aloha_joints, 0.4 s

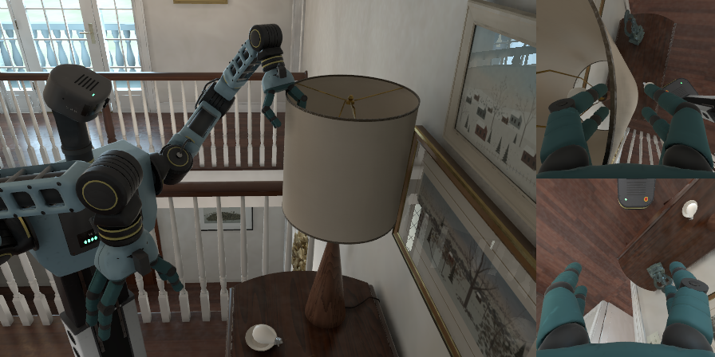R joints 142 18 -123 67 -41 100 128, 492 -127 1475, 0 0 -100, 0 100 0, 112, tips 19 -66 131, 19 66 131, -19 66 131, -19 -66 131. L joints 49 118 -1 96 126 -105 62, 308 457 1558, 48 -11 -87, -53 -82 -19, 47, tips 19 32 131, 19 -32 131, -19 -32 131, -19 32 131. Torso joints 930. Camera 951 -326 1973, -58 64 -51, 74 68 1
[0.847, 2.063, -0.020, 1.667, 2.200, -1.832, 1.085, 0.42, 0.019, 0.032, 0.131, 0.019, -0.032, 0.131, -0.019, -0.032, 0.131, -0.019, 0.032, 0.131, 2.485, 0.311, -2.154, 1.163, -0.712, 1.746, 2.238, 1.00, 0.019, -0.066, 0.131, 0.019, 0.066, 0.131, -0.019, 0.066, 0.131, -0.019, -0.066, 0.131, 0.930]

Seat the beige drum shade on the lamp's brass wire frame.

[0.831, 2.068, -0.008, 1.651, 2.202, -1.835, 1.077, 0.43, 0.019, 0.032, 0.131, 0.019, -0.033, 0.130, -0.019, -0.032, 0.131, -0.019, 0.032, 0.131, 2.485, 0.310, -2.154, 1.163, -0.712, 1.746, 2.238, 1.00, 0.019, -0.066, 0.131, 0.019, 0.066, 0.131, -0.019, 0.066, 0.131, -0.019, -0.066, 0.131, 0.930]
